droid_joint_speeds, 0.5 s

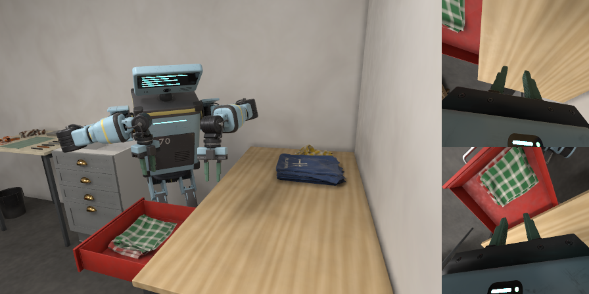R joints 114 37 -79 112 95 -100 42, 443 -144 1035, 1 0 -100, -56 83 0, 33. L joints 125 21 -99 76 95 -74 26, 622 85 1029, 23 -12 -97, 48 87 1, 33. Torso joints 440. Base. Camera 1572 -169 1448, -92 28 -29, 31 95 -5

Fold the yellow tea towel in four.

[0.00, 0.00, 0.00, 0.00, 0.00, 0.00, 0.00, 0.70, 0.00, 0.00, 0.00, 0.00, 0.00, 0.00, 0.00, 0.70, 0.000, 0.034, 0.016, 0.630]
